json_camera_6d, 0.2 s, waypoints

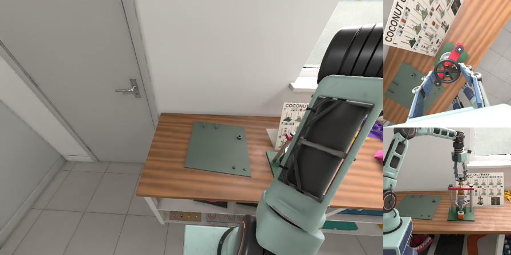R 544 -14 615, 6 66 75, 66 53 -53, 75. Base. Camera 738, 0 -70 -71
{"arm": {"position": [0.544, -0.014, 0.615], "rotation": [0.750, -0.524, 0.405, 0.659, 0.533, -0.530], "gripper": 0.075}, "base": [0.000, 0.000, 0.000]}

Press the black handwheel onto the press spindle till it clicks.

{"arm": {"position": [0.544, -0.014, 0.616], "rotation": [0.752, -0.524, 0.400, 0.656, 0.533, -0.534], "gripper": 0.066}, "base": [0.000, 0.000, 0.000]}
